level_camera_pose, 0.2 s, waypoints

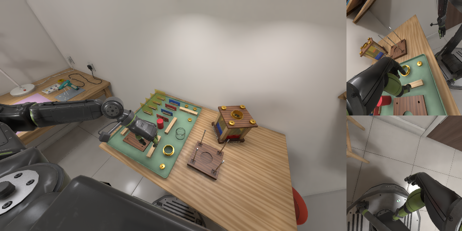R 269 979 -257, -37 77 52, 52 64 -57, 96, tips 15 -12 123, 21 106 124, 4 106 125, -13 107 122, -28 104 102. L -107 473 252, 0 100 0, -98 0 20, 19, tips 15 -23 124, 15 -70 125, 6 -43 74, -10 -40 66, -21 -39 60. Base. Head 19 48. Camera 1424, 0 74 67, 100 0 0
R567745186463577552552564443096t500500500i500500500m500500500r500500500l500500500 L473618313500600500402500520019t500500500i500500500m500500500r500500500l500500500 B500500500 E500500

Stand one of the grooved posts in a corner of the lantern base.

L472625310500600500405500533018
